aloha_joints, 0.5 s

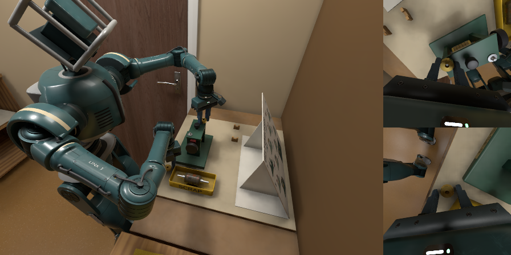R joints 78 19 -97 114 -105 86 -28, 324 -13 33, -1 0 -100, 83 56 -1, 42. L joints 95 43 -89 104 -86 93 -164, 451 175 168, 0 0 -100, -71 -71 0, 31. Torso joints 442. Base. Camera 512 -564 715, -12 77 -63, 99 17 2
[1.650, 0.757, -1.547, 1.818, -1.494, 1.630, -2.860, 0.28, 1.355, 0.332, -1.685, 1.998, -1.824, 1.492, -0.481, 0.39, 0.442, 0.000, 0.000, 0.000]

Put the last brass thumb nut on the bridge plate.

[1.651, 0.756, -1.541, 1.817, -1.492, 1.636, -2.929, 0.38, 1.355, 0.332, -1.684, 1.997, -1.823, 1.492, -0.483, 0.20, 0.442, 0.000, 0.000, 0.000]
